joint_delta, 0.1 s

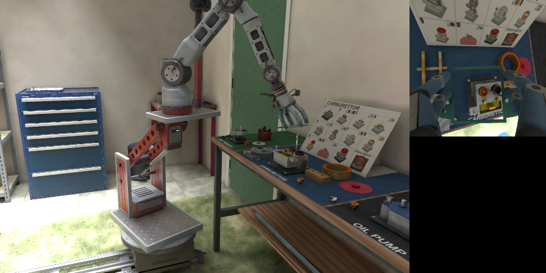R joints -33 35 120 4 -3 48, 713 322 184, 40 26 -88, 88 -36 30, 98, tips 18 -57 147, 18 57 147, -18 58 146, -18 -58 147. Torso joints 520. Base. Camera 1515 -885 473, -75 62 -25, 63 77 1

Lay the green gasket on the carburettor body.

R541481477536550437501t500500500i500500500m500493501r500507501 B500500500
